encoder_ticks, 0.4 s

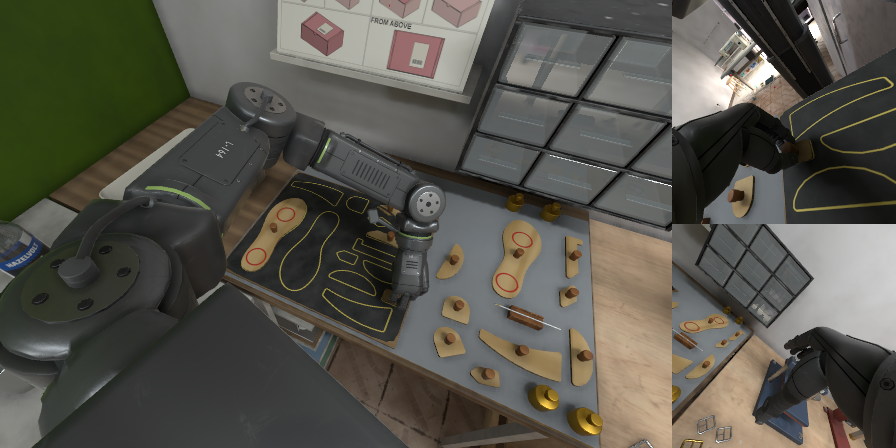R joints 129 114 -116 140 73 -53 17, 399 -340 292, 33 9 -94, 91 24 34, 81, tips 13 -10 103, 18 89 104, 3 90 105, -11 90 102, -24 88 86. L joints 80 38 -111 95 120 -68 -104, 388 125 45, 0 0 -100, 84 54 0, 10, tips 13 -26 105, 20 -49 106, 5 -49 105, -8 -36 48, -18 -34 44. Torso joints 848. Base. Head 40 52. Camera 110 47 612, 47 40 -79, 64 -77 0
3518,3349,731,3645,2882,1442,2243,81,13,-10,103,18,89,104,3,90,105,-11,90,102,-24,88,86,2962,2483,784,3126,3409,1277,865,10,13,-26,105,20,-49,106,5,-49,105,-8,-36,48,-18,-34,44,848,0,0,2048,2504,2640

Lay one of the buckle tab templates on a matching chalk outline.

3518,3349,731,3645,2882,1443,2243,81,13,-10,103,18,89,104,3,90,105,-11,90,102,-24,88,86,2958,2479,785,3120,3407,1274,858,9,13,-26,105,20,-49,107,5,-49,105,-8,-36,48,-18,-34,44,848,0,0,2048,2504,2640
